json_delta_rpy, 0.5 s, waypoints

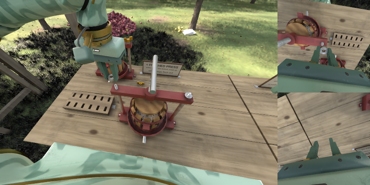R 420 -476 1096, 0 0 -100, 8 100 0, 36. L 355 139 1142, 1 0 -100, 10 100 0, 23. Base. Head 9 54. Camera 136 11 1369, 58 9 -81, 15 -99 0

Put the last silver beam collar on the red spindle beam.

{"right": {"position": {"x": 0.3, "y": 0.1, "z": 0.0}}, "left": {"position": {"x": -13.9, "y": -5.2, "z": -13.6}, "rotation": {"roll": -0.1, "pitch": 0.6, "yaw": 0.0}, "grip": 0.00}, "head": {"pan": -0.1, "tilt": 0.0}}
